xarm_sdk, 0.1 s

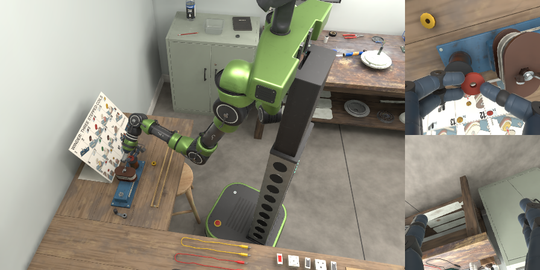R 216 -531 848, 17 -37 -91, 98 12 13, 126, tips 0 -75 146, 12 74 147, -12 74 147. L 590 310 903, 11 8 -99, -2 100 8, 19, tips 0 18 129, 12 -18 131, -12 -18 131. Base. Camera -203 943 2175, 33 -57 -76, -87 -49 -1
right.set_servo_cartesian([216.3, -531.0, 847.9, 171.8, 22.5, 93.7])
right.set_gripper_position(850)
right.move_thumb(0.0, -74.9, 145.6)
right.move_index(11.5, 73.7, 146.7)
right.move_middle(-11.5, 73.7, 146.7)
left.set_servo_cartesian([589.5, 309.8, 902.5, 175.3, 6.6, -179.4])
left.set_gripper_position(129)
left.move_thumb(0.0, 18.1, 128.7)
left.move_index(11.5, -18.2, 130.6)
left.move_middle(-11.5, -18.1, 130.8)
base.move(0.0, 0.0, 0.0)

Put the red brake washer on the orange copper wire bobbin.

right.set_servo_cartesian([216.3, -530.8, 848.0, 171.8, 22.4, 93.7])
right.move_index(11.5, 73.6, 146.8)
right.move_middle(-11.5, 73.6, 146.7)
left.set_servo_cartesian([607.1, 291.2, 885.6, 176.9, -0.4, -179.3])
left.set_gripper_position(30)
left.move_thumb(0.0, 10.1, 123.7)
left.move_index(11.5, -12.2, 128.0)
left.move_middle(-11.5, -12.0, 128.4)
